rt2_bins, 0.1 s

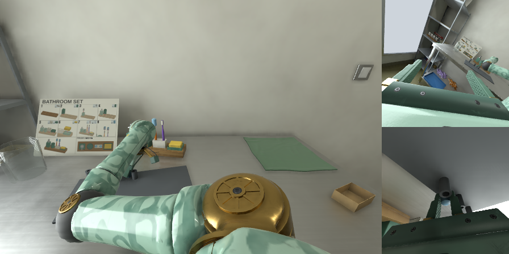R 501 -519 31, 41 4 -91, -11 99 0, 21. L 365 381 193, 74 -66 -12, -62 -74 26, 110. Base. Head -75 23. Camera 118 -89 445, 24 -89 -38, -96 -26 0

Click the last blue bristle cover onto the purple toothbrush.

0 128 128 130 128 128 128 255 128 128 128 128 128 128 0 128 128 128 128 128
